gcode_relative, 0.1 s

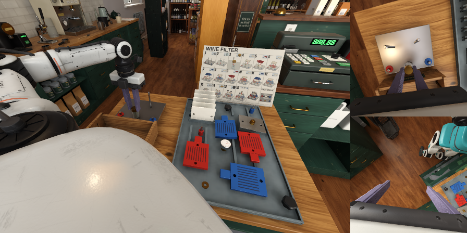R 359 -421 420, 0 0 -100, 0 100 0, 128. L 279 611 92, -1 0 -100, 61 -79 -1, 30. Base. Head 54 41. Camera 119 68 504, 44 61 -66, 81 -59 0

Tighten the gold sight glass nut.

T2 G91 G1 X0.0 Y0.0 Z0.0 A0.0 B0.0 C0.0 S40.4
